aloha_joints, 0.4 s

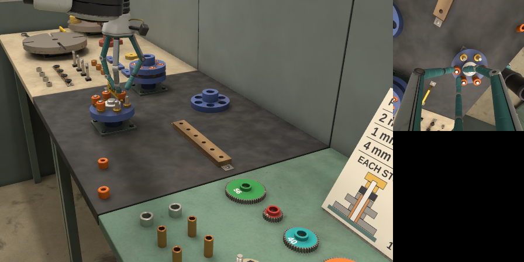R joints 82 19 -91 99 83 -88 -100, 543 34 103, -4 0 -100, -100 0 4, 23, tips 0 -18 197, 16 10 198, -15 10 199. Torso joints 436. Base. Camera 178 -1050 524, 44 78 -44, 88 -48 1
[1.424, 0.334, -1.586, 1.729, 1.448, -1.537, -1.746, 0.13, 0.000, -0.018, 0.197, 0.016, 0.010, 0.198, -0.015, 0.010, 0.199, 0.436, 0.000, 0.000, 0.000]

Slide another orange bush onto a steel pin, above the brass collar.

[1.410, 0.619, -1.607, 2.060, 1.406, -1.520, -1.696, 0.19, 0.000, -0.022, 0.199, 0.020, 0.012, 0.199, -0.020, 0.012, 0.200, 0.437, 0.000, 0.000, 0.000]
